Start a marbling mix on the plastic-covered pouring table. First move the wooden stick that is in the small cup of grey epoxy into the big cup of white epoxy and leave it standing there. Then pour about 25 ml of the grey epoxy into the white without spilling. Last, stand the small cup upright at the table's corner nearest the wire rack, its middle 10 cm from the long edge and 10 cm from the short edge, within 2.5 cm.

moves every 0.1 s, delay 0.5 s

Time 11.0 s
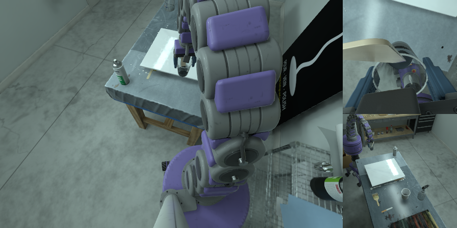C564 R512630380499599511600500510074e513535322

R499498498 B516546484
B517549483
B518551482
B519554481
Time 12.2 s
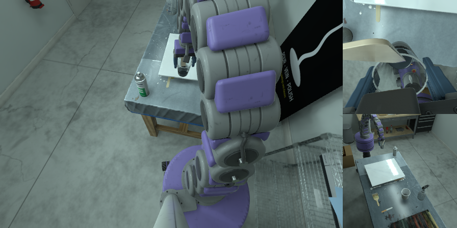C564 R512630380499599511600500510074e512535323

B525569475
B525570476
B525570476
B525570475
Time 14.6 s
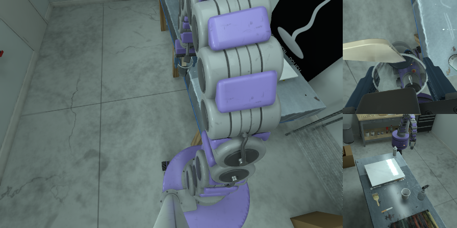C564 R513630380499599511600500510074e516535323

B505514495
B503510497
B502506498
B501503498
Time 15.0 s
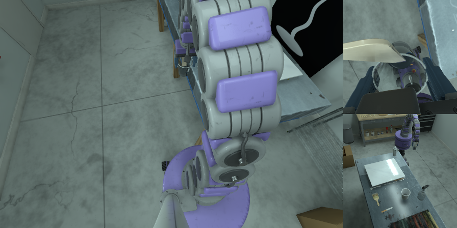C564 R514630380499599511600500510074e517535323

B504504494
B509509486
B515515477
B521521469
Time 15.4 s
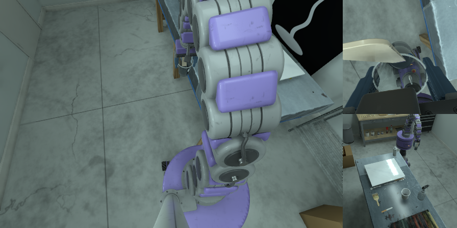C564 R514630380499599511600500510074e518535323

B527526461
B531530454
B535533448
B540536442
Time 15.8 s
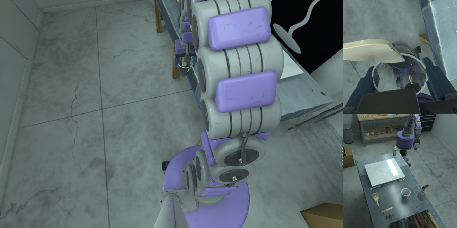C564 R512630380499599511600500510074e514535323

B544539437
B547542433
B549544429
B551546426
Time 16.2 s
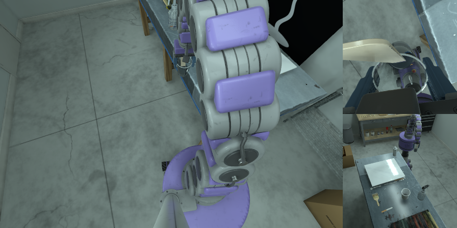C564 R512630380499599511599500510074e514535324

B552547425
B552547425
B552546426
B551546427
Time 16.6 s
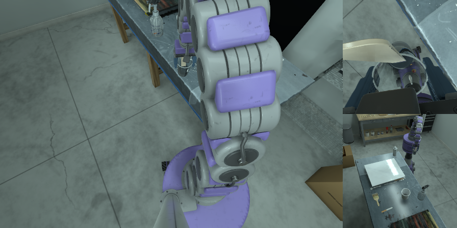C564 R513630380499599511600500510074e515535325

B549544430
B547542432
B543539437
B540537442
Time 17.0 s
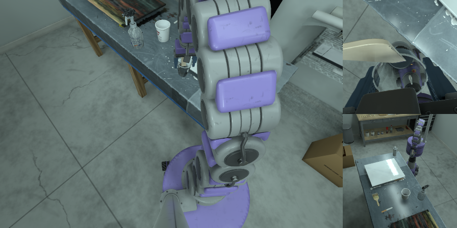C564 R513630380499599511600500510074e516535325

B536533449
B531529455
B526525461
B520520469
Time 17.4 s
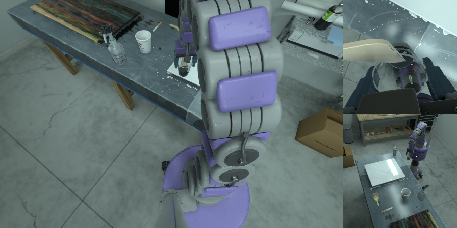C564 R514630380499599511600500510074e518535324

B515515477
B509510486
B504504493
B505503492
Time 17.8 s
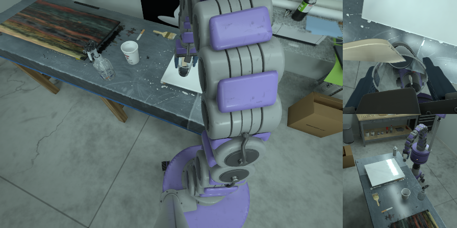C564 R514630380499599511600500510074e518535323

B512508480
B522515464
B531521450
B537524439
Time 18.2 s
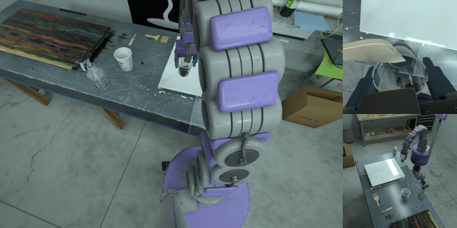C564 R514630380499599511600500510074e519535322

B541526433
B542526432
B541524434
B537521440
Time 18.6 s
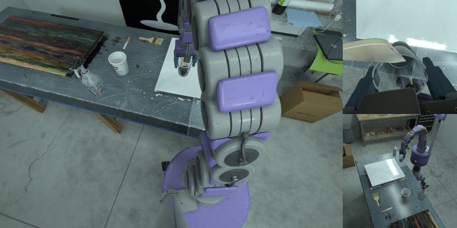C564 R512630380499599511599500510074e514535325

B531518450
B523514463
B513509478
hold
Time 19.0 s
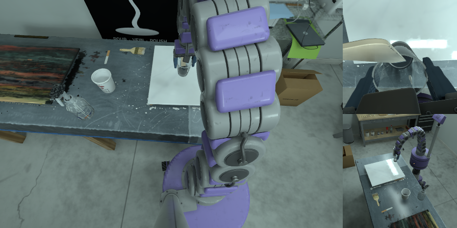C564 R513630380499599511599500510074e517535325

hold
hold
hold
hold
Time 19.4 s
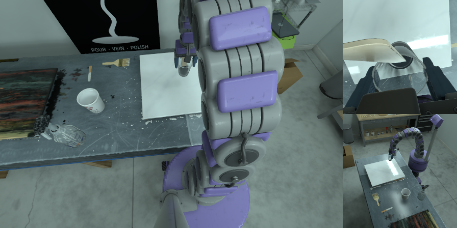C564 R514630380499599511600500510074e519535322

hold
hold
hold
hold
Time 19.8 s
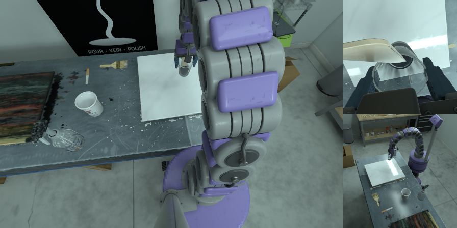C564 R514630380499599511600500510074e517535322

R495499498500499500500
R488500498500497500500
R482502498500496500500
R477503497500495500500
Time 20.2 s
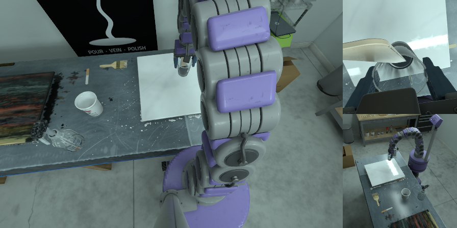C564 R513630380499599511599500510074e516535322

R471503497499494500500
R466503496499493500500
R461505495499492500500
R457507493499491500500
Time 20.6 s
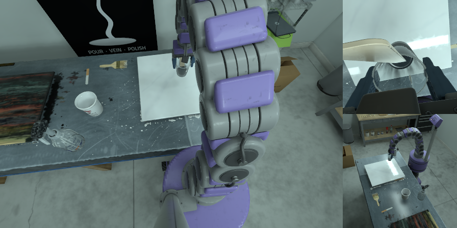C564 R509630380499599511599500513074e513536322

R453507491499490500500
R452507491499490500500
R452506490499490500500
R452505489500490500500
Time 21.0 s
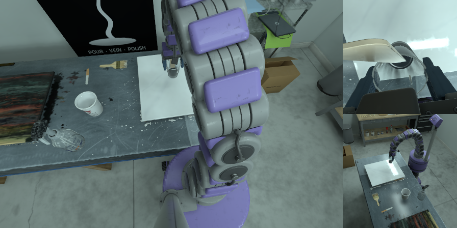C564 R495632379499600509597499522074e504538323

R452506486500489500500
R454507484499489500500
R455507483499490500500
R455506482499490500500
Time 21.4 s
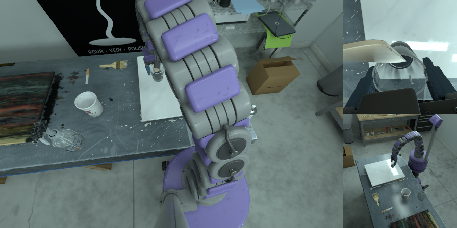C564 R475636376499600507593499537074e490542323

R456505478499489500500
R459507475499490500500
R460507471499490500500
R462507469499490500500
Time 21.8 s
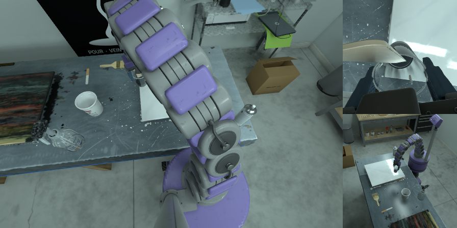C564 R453640370499600506586498551074e477546320

R464509468499490500500
R466513468499491500500
R469520471499492500500
R472526474499493500500
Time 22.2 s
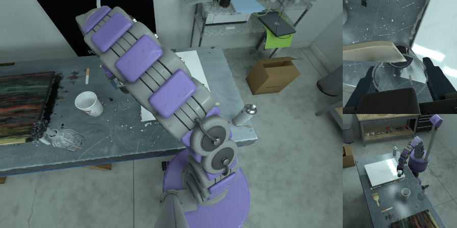C564 R434644360499600504577498564074e465551315

R478531479499494500500
R484532483499495501500
R489532489499496501500
R493532493
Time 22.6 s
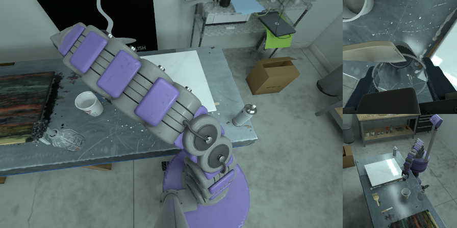C564 R417649347499600503567498575074e454557309

R497530495
R499526497501499501500
R500523498
R502521499500500500500
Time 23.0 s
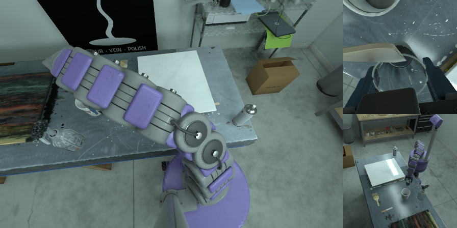C564 R408664338500600501560500580074e446567307

R502517499
R502513499
R501509499
R501506499
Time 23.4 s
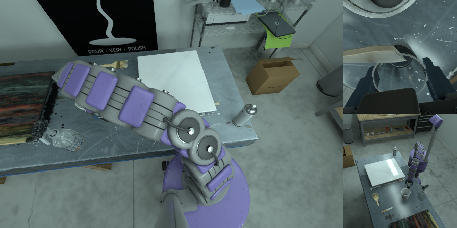C564 R406677337499600501558500581074e443575308

R501502500
hold
hold
hold
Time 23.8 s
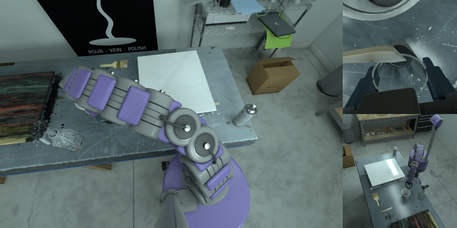C564 R406685336500600501558500581074e442580310

R502499499500500500520
hold
R501498499
hold
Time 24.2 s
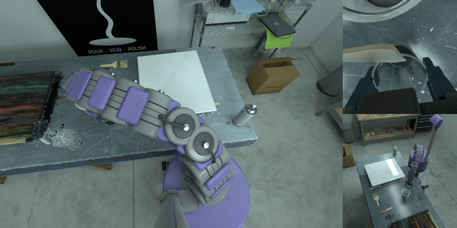C564 R406687337499600501558500581074e441581310

hold
hold
R502494499
R503487498
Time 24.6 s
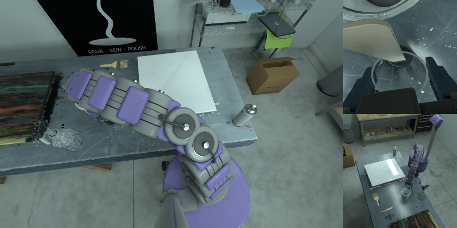C564 R406687337499600501559500581092e441581310

R504478497
R505470496
R504467496502500503500
R503468497505500507500
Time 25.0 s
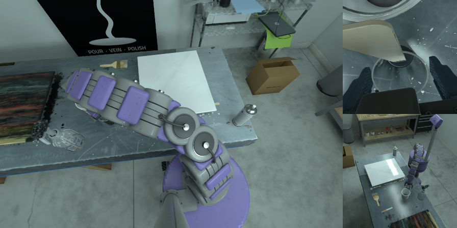C564 R406686337499600501559500581094e442580310

R502474498508500511500
R501486499509500513500
R499492501510500514500
R499495501510500514500
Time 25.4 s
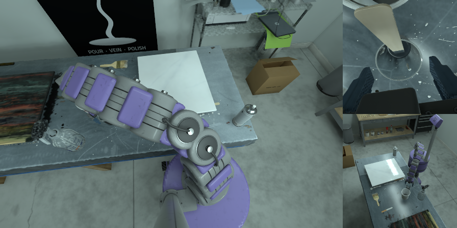C564 R408675335497600502559500581094e445571306

R499494501510500513500
R499494501510500513500
R500495501509500512500
R500495501509500511500
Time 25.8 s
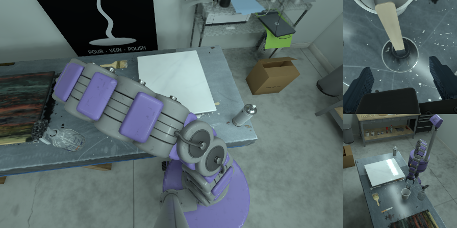C564 R407668336479597515558501581094e451562298

R499495500508500510500
R500496499506500508500
R500495500505500507500
R501496500505500506500
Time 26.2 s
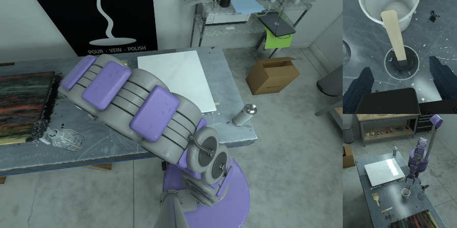C564 R407666337461588528558500581094e458560299

R501497499503500505500
hold
hold
hold
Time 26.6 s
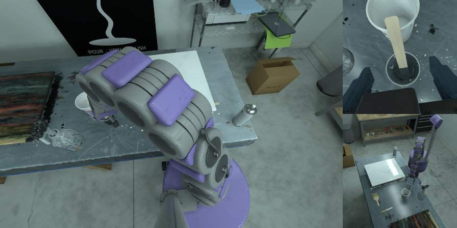C564 R406665337450579536558500581094e464562303

R495499503500500500461
R488500509500500499500
R483501513
R481501514
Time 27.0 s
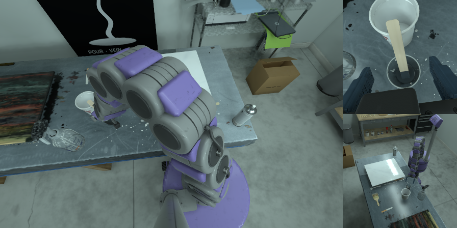C564 R406664337446575538558500581094e467563305

R481500514500500499500
R483501512
R485499510
R489499509500500500500
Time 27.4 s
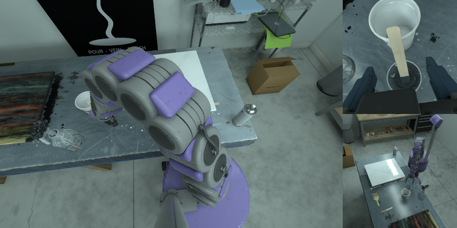C564 R401665341447576538558500581074e462564305

R492500507
R493499505
hold
hold
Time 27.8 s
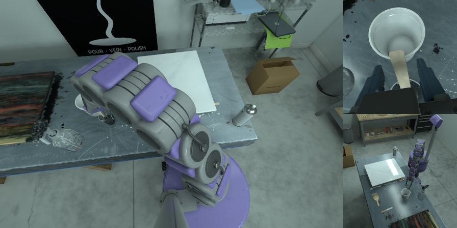C564 R392666347448577538558499581055e455567306

R502498499
hold
R501499499500500500464
hold
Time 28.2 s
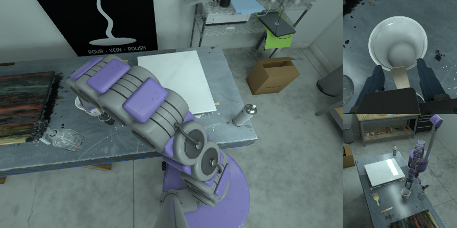C564 R389667349448577538558499581055e452569306

hold
hold
hold
hold
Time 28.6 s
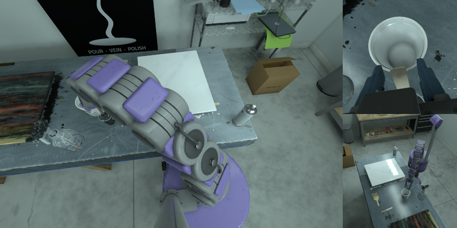C564 R389667349448577538558499581049e452569306

hold
R502498499500500500495
hold
hold
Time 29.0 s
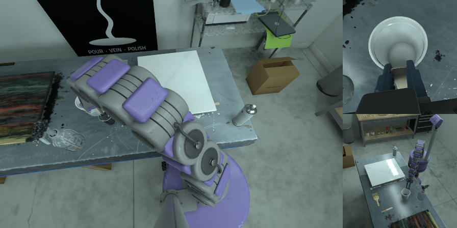C564 R389667349448577538558499581023e452569306

hold
hold
hold
hold
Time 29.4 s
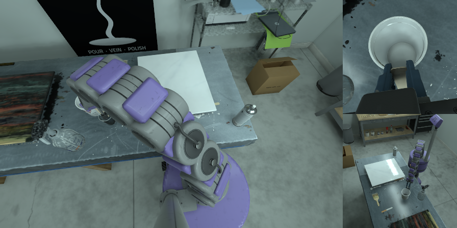C564 R389667349448577537558499581022e452569306

R500491500
R500483500
R500476500
R499470501
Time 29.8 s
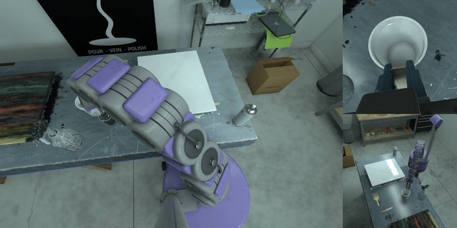C564 R389667349449577537558499581022e452569306

R498464500
R498460500
R498461501
R498465501
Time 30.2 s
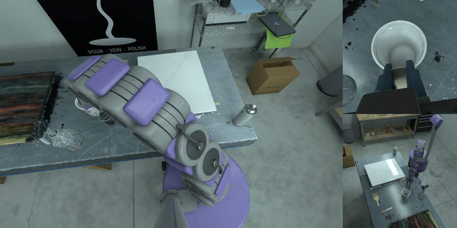C564 R389660349448577538558499581022e453564304

R499471500
R499474500
R500478501
R499481500
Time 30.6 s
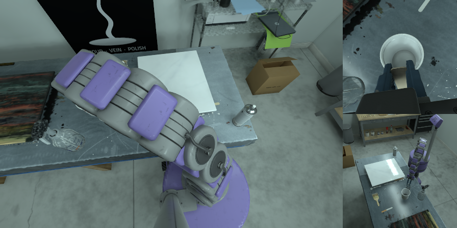C564 R387645350448577538558499581022e455555298

R500489500
hold
R502499499
hold
